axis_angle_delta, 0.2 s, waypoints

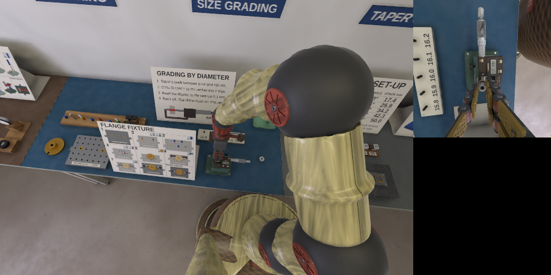R 323 236 118, -15 -2 -99, -97 -17 15, 14. Camera 33 211 937, 40 11 -91, 27 -96 0

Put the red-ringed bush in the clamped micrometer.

position: -0.4 -0.1 -0.1; rotation: 0.14 -0.98 -0.12 6.0; gripper: 0.0
